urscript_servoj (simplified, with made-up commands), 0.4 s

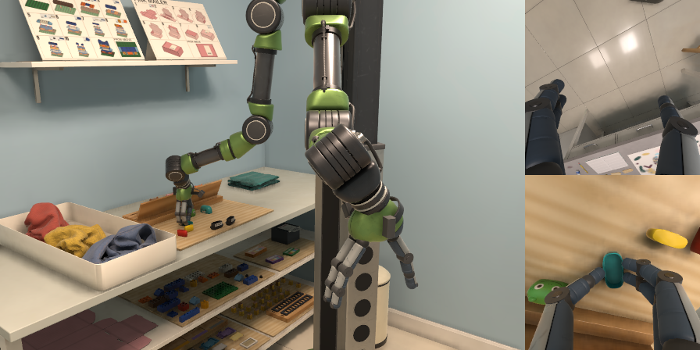R joints 27 -1 72 -40 -80 -72, 345 -434 29, 0 0 -100, 56 83 0, 24, tips 0 -19 145, 12 22 147, -12 21 146. L joints 65 32 68 -39 -113 -76, 253 740 270, 0 0 -100, -100 0 0, 126, tips 0 75 145, 12 -74 147, -12 -74 147. Torso joints 815. Base. Camera 662 1355 632, -33 -92 -23, -94 34 -1
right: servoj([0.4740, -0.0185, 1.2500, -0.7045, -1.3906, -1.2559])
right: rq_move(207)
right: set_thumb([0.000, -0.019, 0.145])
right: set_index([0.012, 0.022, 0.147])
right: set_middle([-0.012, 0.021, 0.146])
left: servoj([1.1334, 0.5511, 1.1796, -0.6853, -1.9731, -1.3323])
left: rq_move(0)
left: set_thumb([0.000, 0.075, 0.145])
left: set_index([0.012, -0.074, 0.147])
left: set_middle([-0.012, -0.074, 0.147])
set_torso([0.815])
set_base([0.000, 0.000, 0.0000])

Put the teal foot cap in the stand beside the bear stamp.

right: servoj([0.4774, -0.0499, 1.4102, -0.7063, -1.4318, -1.4084])
right: rq_move(237)
right: set_thumb([0.000, -0.010, 0.142])
right: set_index([0.012, 0.016, 0.145])
right: set_middle([-0.012, 0.014, 0.145])
set_base([0.000, 0.000, 0.0002])
